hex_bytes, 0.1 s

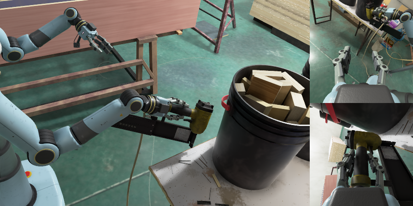R 177 702 756, 86 41 31, -17 80 -58, 35. L -171 675 1101, 72 43 -54, -44 -32 -84, 60. Camera 1645, 7 66 75, 100 -10 0

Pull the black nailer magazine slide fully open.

8AA8C179083778974FFF38008008008008008006B3
